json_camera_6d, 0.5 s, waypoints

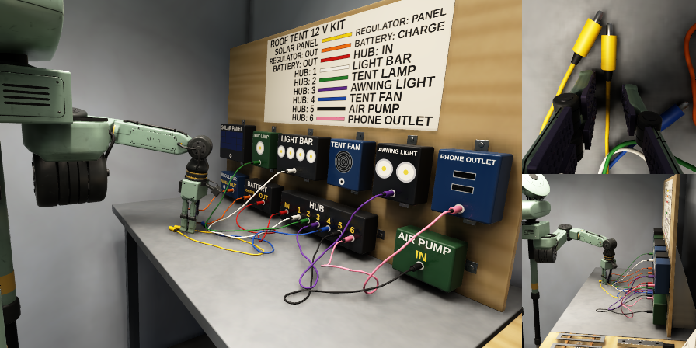R -219 158 988, -16 97 19, 23 -15 96, 24. Base. Camera 350, 5 -99 -16
{"arm": {"position": [-0.219, 0.158, 0.988], "rotation": [-0.960, -0.199, 0.198, 0.229, -0.148, 0.962], "gripper": 0.024}, "base": [0.000, 0.000, 0.000]}

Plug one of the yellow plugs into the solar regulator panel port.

{"arm": {"position": [-0.241, 0.158, 0.993], "rotation": [-0.959, -0.202, 0.200, 0.231, -0.147, 0.962], "gripper": 0.024}, "base": [0.000, 0.000, 0.000]}
